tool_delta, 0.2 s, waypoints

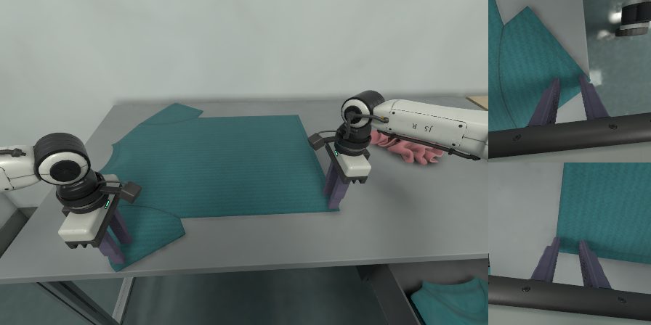R 228 485 412, 0 100 0, -5 0 100, 34. L -266 486 267, 0 100 0, 5 0 -100, 35. Base. Head 0 41. Camera 667, 0 66 75, 100 0 0

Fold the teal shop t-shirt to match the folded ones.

R500500505 L500500505 B500500500
